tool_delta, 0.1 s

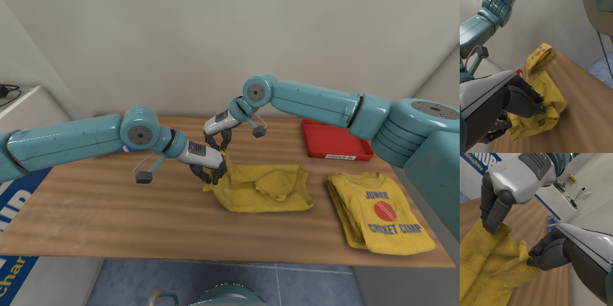R -34 424 374, 0 100 0, -100 0 9, 0, tips 15 38 125, 22 51 126, 6 50 126. L -45 424 263, 12 99 0, -99 12 -9, 0, tips 15 -35 126, 21 -50 126, 5 -52 126. Base. Head 0 50. Camera 580, 0 77 64, 100 0 0

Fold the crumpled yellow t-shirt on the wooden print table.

R496476491500500500500t505540479i497473485m499486492 L501475495503500500499t506459479i497526486m500513493
